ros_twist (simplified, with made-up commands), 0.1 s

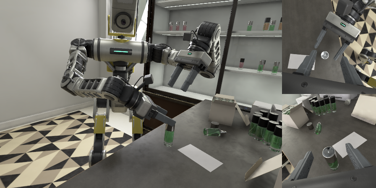R 524 166 860, -6 88 -47, 100 7 0, 75. L 510 195 971, 20 -48 -86, -92 -40 1, 56. Camera 1047 4 1088, -96 12 -27, 11 99 6

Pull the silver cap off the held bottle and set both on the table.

right_twist: {linear: {x: -0.002, y: 0.020, z: -0.070}, angular: {x: 0.00, y: 0.00, z: 0.00}}
right_gripper: {position: 0.075}
left_twist: {linear: {x: 0.000, y: 0.000, z: 0.000}, angular: {x: 0.00, y: 0.00, z: 0.00}}
left_gripper: {position: 0.056}
